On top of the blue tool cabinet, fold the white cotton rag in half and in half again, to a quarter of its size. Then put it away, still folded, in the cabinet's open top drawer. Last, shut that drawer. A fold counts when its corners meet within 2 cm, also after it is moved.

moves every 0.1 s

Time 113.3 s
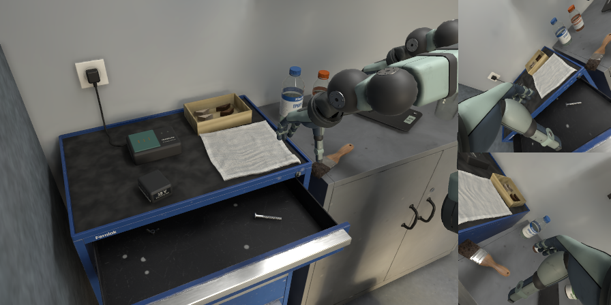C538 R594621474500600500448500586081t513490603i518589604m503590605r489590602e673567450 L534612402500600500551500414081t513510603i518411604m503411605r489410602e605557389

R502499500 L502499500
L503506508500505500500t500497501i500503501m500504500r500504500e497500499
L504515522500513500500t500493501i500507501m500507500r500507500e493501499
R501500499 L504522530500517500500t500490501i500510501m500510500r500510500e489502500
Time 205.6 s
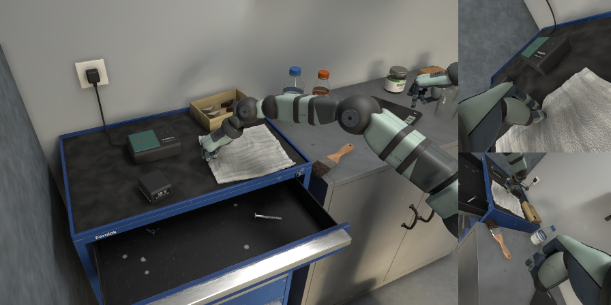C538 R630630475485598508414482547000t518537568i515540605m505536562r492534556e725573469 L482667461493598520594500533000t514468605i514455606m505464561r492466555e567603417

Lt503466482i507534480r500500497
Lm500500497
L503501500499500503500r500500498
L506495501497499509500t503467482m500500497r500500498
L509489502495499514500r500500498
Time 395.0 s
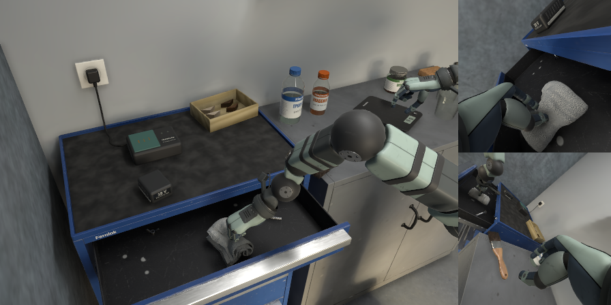C538 R621634476469595507408468523018t513518604i513561606m505537563r492534555e720607491 L499687403485598510590510543004t514474605i514454606m506462553r492464547e552589376

L506507503506503487500
L505508503505503489500
L503508502504502492500i507534480
L502508501503501495500t502465484
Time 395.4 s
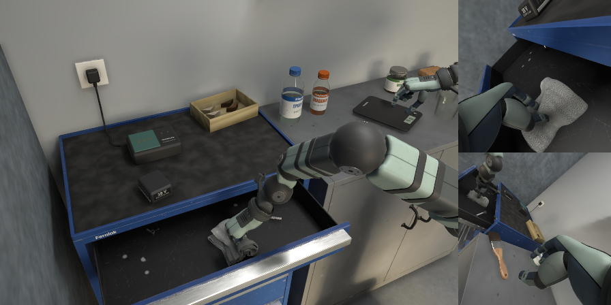C538 R621633476469595507408468523018t513518604i513561606m505537563r492534555e720607491 L500691404500599517591493540004t514475605i514455606m506462553r492464547e551590370

L502507500
L502507500500500500500
L502507500499500502500
hold
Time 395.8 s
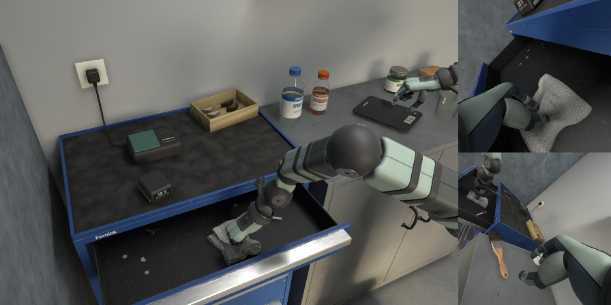C538 R621633476469595507408468523018t513518604i513561606m505537563r492534555e720607491 L501694404499599516591494540004t514476606i514455606m506462553r492464547e550592370

hold
L501500499
hold
L501500499500499500500i507532481
Lt501476491i504520490m500501502r500501502
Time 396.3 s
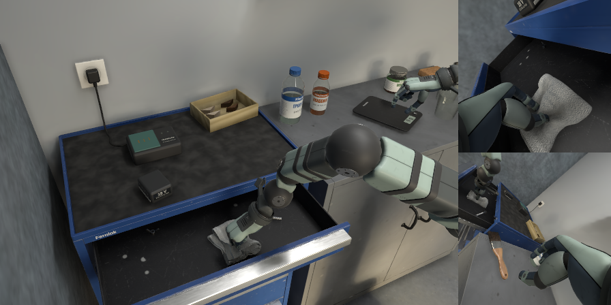C538 R621633476469595507408468523018t513518604i513561606m505537563r492534555e720607491 L501694404499599517591494541004t514475606i514455606m506462553r492464547e549592371

L501500500t499501499i500494500m500500505r500502505
Lt498518499i499471500m500502507r500501505
Lt498521499i499474499m499501507r500501505
Lt499521498i500473497r500501504
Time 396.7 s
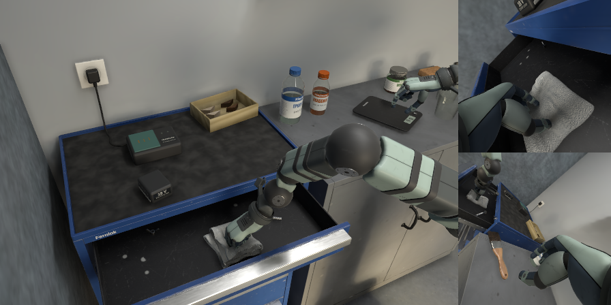C538 R621634476469595507408468523018t513518604i513561606m505537563r492534555e720607491 L501694404499599517591494541027t513488605i513435607m506464560r492466552e549592371

Lt499515498i500482496
Lt499510498i500486497m500499501r500500502
Lt499500500i500493498
L502499500t500495501i500498499
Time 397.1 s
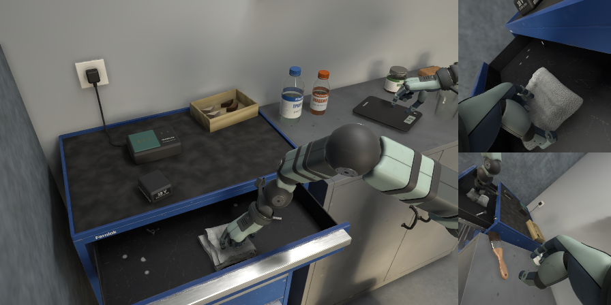C538 R621634476469595507408468523018t513518604i513561606m505537563r492534555e720607491 L501694404499599516591494541050t512502603i513417603m505464562r492466555e549593371

L503499500t501494501i500501500
L504498501i500503502
L504498501i500505502
L504499501i500507502
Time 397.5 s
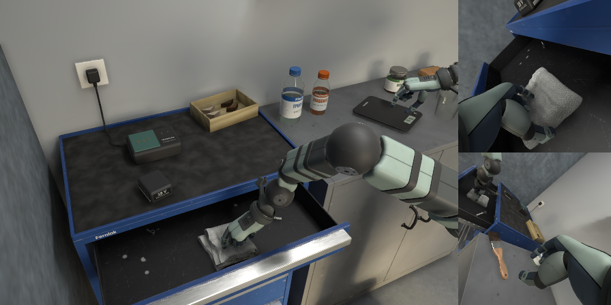C538 R621633476469595507408468523018t513518604i513561606m505537563r492534555e720607491 L502694405499599516591494541044t513497604i513418604m505463562r492466556e550592371

L504499501i500507501
L505499501i500506501
L505498501i500505501
L504498501i500504501
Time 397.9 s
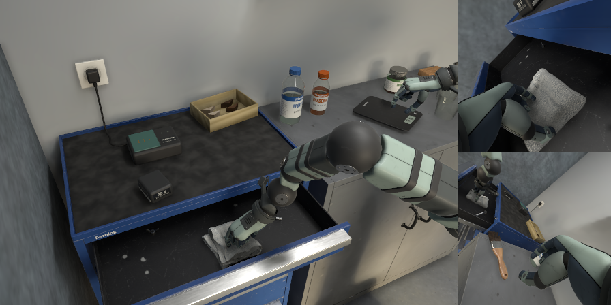C538 R621633476469595507408468523018t513518604i513561606m505537563r492534555e720607491 L503694405499599516591494541040t513496604i513424605m505463562r492466556e550592372

L503499501
L504499501
L504499501
L504498501
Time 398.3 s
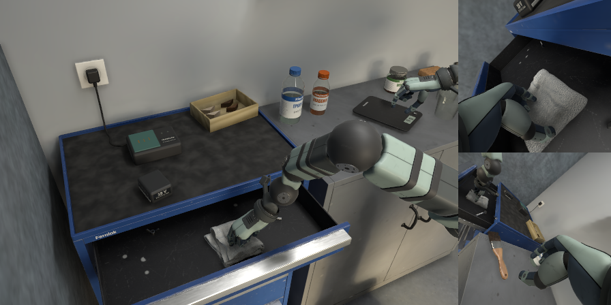C538 R621633476469595507408468523018t513518604i513561606m505537563r492534555e720607491 L504693406499599516591494541039t513496604i513427606m505463562r492466556e550591372

L504499501
L504499501i499500500
L504499501
L504498501
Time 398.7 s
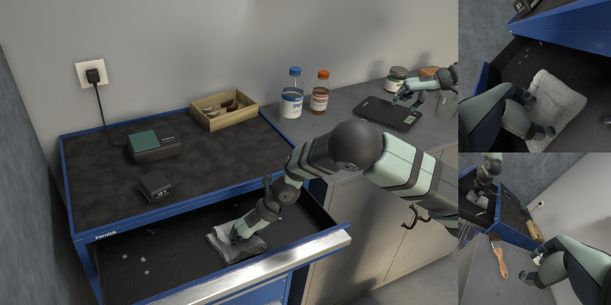C538 R621634476469595507408468523018t513518604i513561606m505537563r492534555e720607491 L506693406499599517591494541039t513496604i512426606m505463562r492466556e550591373

L504498500i500500499
hold
L502497499i501499500
L501492499
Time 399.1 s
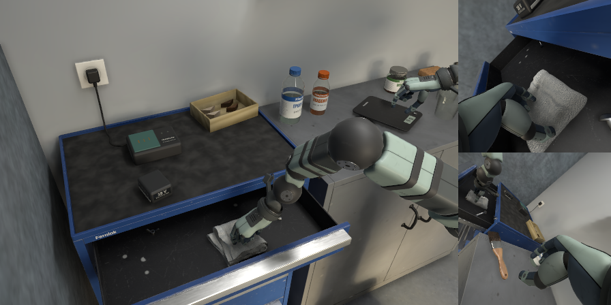C538 R621634476469595507408468523018t513518604i513561606m505537563r492534555e720607491 L506693407499599517591494541039t513496604i512426605m505463562r492466556e551590373

L501488499
L501485499
L500483498
L499482496
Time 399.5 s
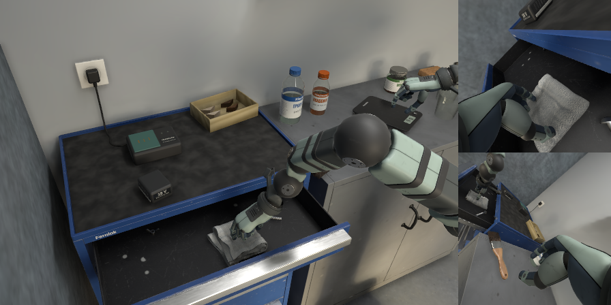C538 R621633476469595507408468523018t513518604i513561606m505537563r492534555e720607491 L506687406499599517591494541039t513496604i513425605m505463562r492466556e553587371

L498481493e504493488
L497479490e505492485
L496479489e505492485
L498486492
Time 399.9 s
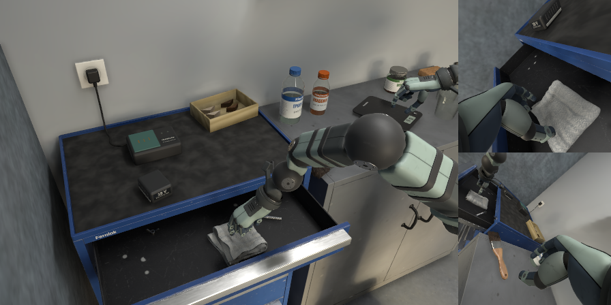C538 R621633476469595507408468523018t513518604i513561606m505537563r492534555e720607491 L504678403499599517591494541039t513496604i513425605m505463562r492466556e555583364

hold
hold
hold
L501499500
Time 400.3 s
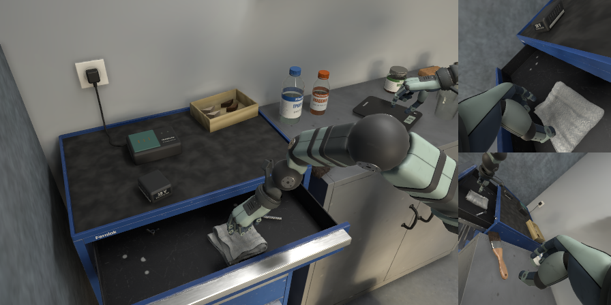C538 R621634476469595507408468523018t513518604i513561606m505537563r492534555e720607491 L504677402499599516591494541039t513496604i513425605m505463562r492466556e555583363

hold
L497501500500502502500t500496500i500503500
L490504502500504505500t500492500i500507500
L485507503500506506500t500490500i500510500
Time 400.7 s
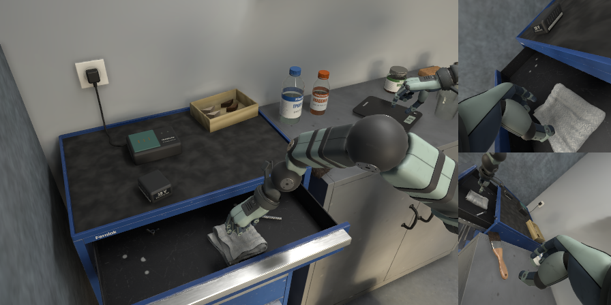C538 R621633476469595507408468523018t513518604i513561606m505537563r492534555e720607491 L502678403496599516592497538034t513493604i513429605m505463562r492466556e555584364

L484508503501507506500t500496500i500504500
L484509502501506507500t501487498i501513498m500500498r500500498
L484508502501506507500t500500501i500502500m500501500r500500499
L486508502500506506500t500501500i499500500m500500501r500500501
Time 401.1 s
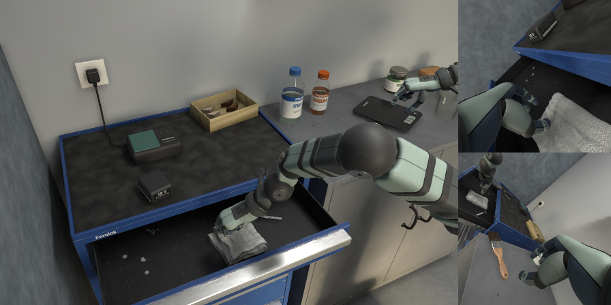C538 R621633476469595507408468523018t513518604i513561606m505537563r492534555e720607491 L494682404488598518595506529019t513483604i513440605m505463561r492466555e552588364

L489508502500505505500t499502501m500500501r500500501
L493509502501504504500
L496510502
L498510501
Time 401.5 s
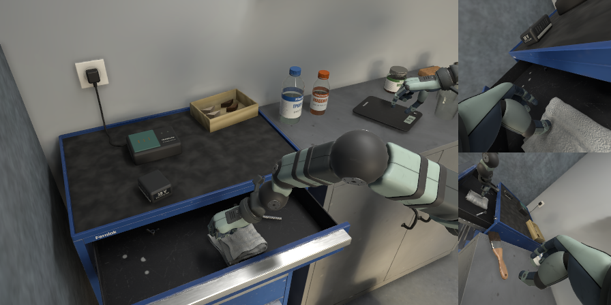C538 R621633476469595507408468523018t513518604i513561606m505537563r492534555e720607491 L490687405484597519596511524023t512485605i512436605m505463562r492466556e550592365

L500511501
L501511501
L501510501
L501507501
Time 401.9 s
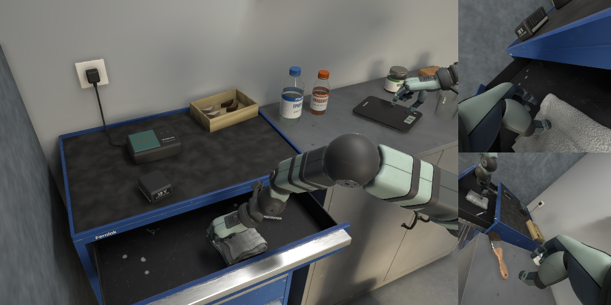C538 R621634476469595507408468523018t513518604i513561606m505537563r492534555e720607491 L489692406484597519596511524022t512485605i512436605m505463562r492466556e548595367

L501503500
hold
hold
L501501499
L501502499t500501499
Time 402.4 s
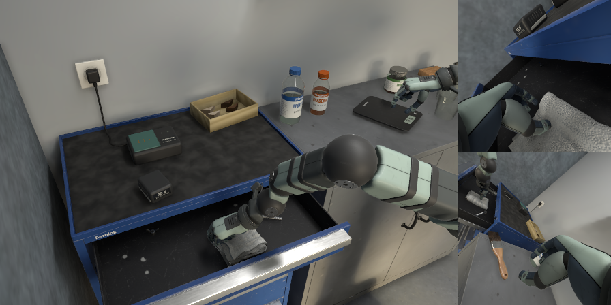C538 R621633476469595507408468523018t513518604i513561606m505537563r492534555e720607491 L489693406484597519596511524022t512485605i512436605m505463562r492466556e548596367

hold
L501500500
hold
hold
L503499500t500499500i500501500
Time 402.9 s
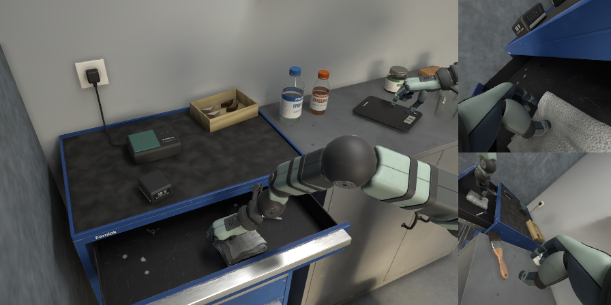C538 R621633476469595507408468523018t513518604i513561606m505537563r492534555e720607491 L489694406484597519596511524023t512485604i512436605m505463562r492466556e547596368

L504499500t500496501i500505500
L504499500
L504498500t500497500i500505500
L504498500t500496500i500505500
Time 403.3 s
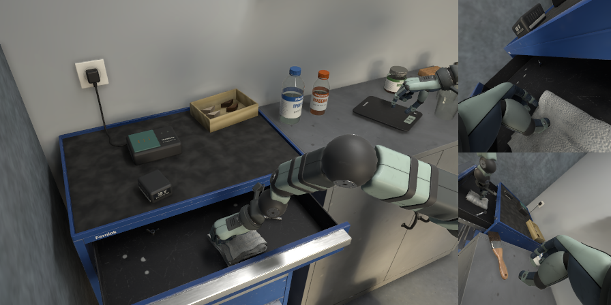C538 R621634476469595507408468523018t513518604i513561606m505537563r492534555e720607491 L491694406484597519597511524016t513481604i513441605m505464562r492466556e548596368

L504499500t500496500i500505500
L504499501i500505500
L504499501t500497500i501505500
L504499500t500496500i501505500
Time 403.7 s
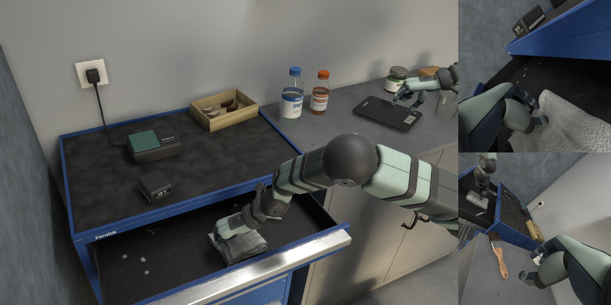C538 R621633476469595507408468523018t513518604i513561606m505537563r492534555e720607491 L492693406484597519596511524009t513477604i513447605m505464562r492466556e548595368

L504499500i501505500
L504498500t500497500i500505500
L504498500t500496500i500505500
L503499500i500505500
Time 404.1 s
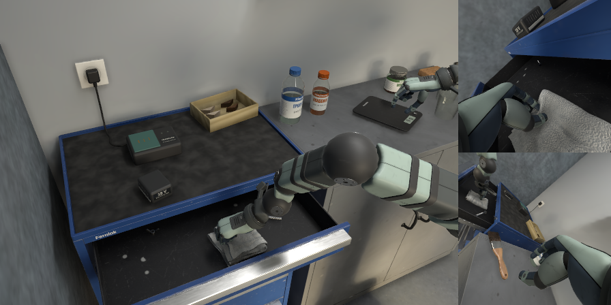C538 R621633476469595507408468523018t513518604i513561606m505537563r492534555e720607491 L493693407484597519597511524002t513472604i513452606m505463562r492466556e548595368

Lt500496500i501505499
Lt500496500i501506499
Lt500495500i501506499
Lt500495500
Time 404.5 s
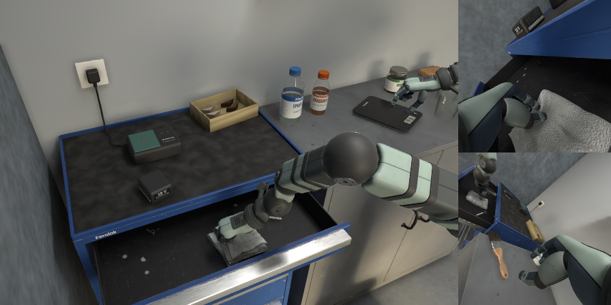C538 R621633476469595507408468523018t513518604i513561606m505537563r492534555e720607491 L493693407484597519597511524000t513470605i514455606m505463562r492466556e548595368

Lt499493499i501507498
Lt500493498
L501496499t500487495i502515494m500500498r500500498
L501494499t502480492i504520491m500500497
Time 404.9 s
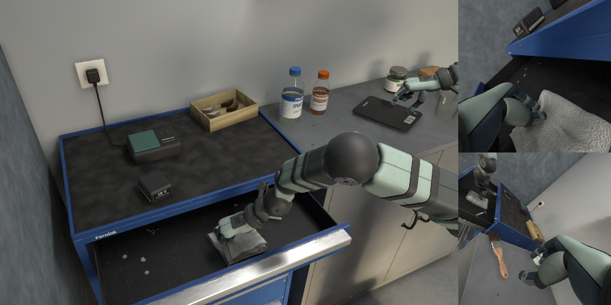C538 R621634476469595507408468523018t513518604i513561606m505537563r492534555e720607491 L493693407484597519596511524000t513469605i514456606m505463561r492466555e548595368

L502493499i504521491r500500497
L502493500m500500497
L501495500r500500498
Lm500500497r500500498
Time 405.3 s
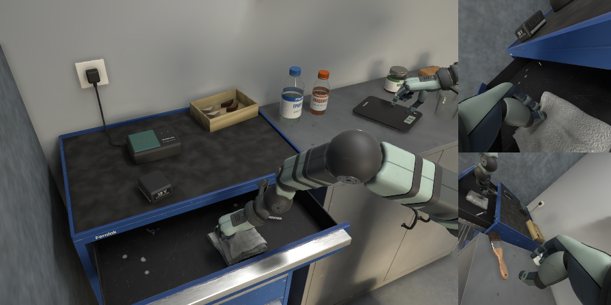C538 R621633476469595507408468523018t513518604i513561606m505537563r492534555e720607491 L493691407484597519597511524000t513469605i514456606m505463557r492466551e549593367

Lr500500498
Lm500500497r500500498
Lr500500498
L499499499m500500498r500499498
L497499498m500499498r500499498
L497499498
